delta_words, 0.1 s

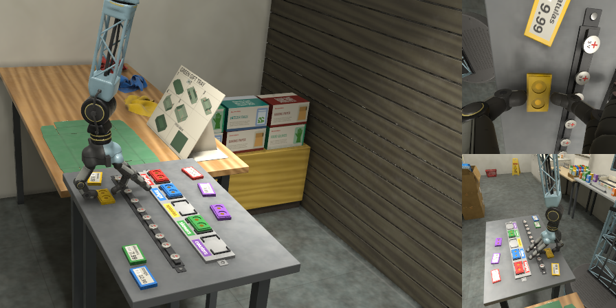R -300 833 1552, 6 100 3, 88 -7 47, 39, tips 0 -33 158, 30 125 157, 0 30 160, -30 125 157. Camera 846, 4 39 92, 100 -10 0

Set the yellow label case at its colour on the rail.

R left 1 down 1 close 10t500505500i500500500m500495500r500500500
